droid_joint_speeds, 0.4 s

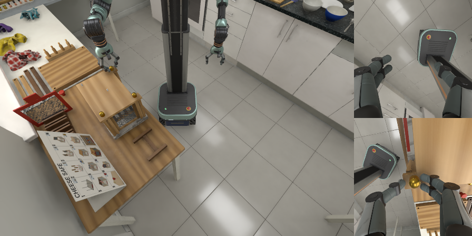R joints -5 35 115 36 -106 68, 382 -362 1042, 0 -1 -100, 59 -81 1, 30, tips 0 -24 146, 12 23 147, -12 23 146. L joints -48 12 108 9 -60 94, 115 289 829, 0 0 -100, 1 -100 0, 90, tips 0 54 145, 12 -53 147, -12 -53 147. Torso joints 932. Base. Camera 1136 29 1734, -51 -2 -86, 0 100 -2

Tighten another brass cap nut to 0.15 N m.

[-0.02, 0.04, 0.01, 0.04, 0.04, -2.04, 0.76, 0.000, 0.000, 0.000, 0.000, 0.000, 0.000, 0.000, 0.000, 0.000, 0.00, 0.00, 0.00, 0.00, 0.00, 0.00, 0.29, 0.000, 0.000, 0.000, 0.000, 0.000, 0.000, 0.000, 0.000, 0.000, 0.000, 0.000, 0.000, 0.000]
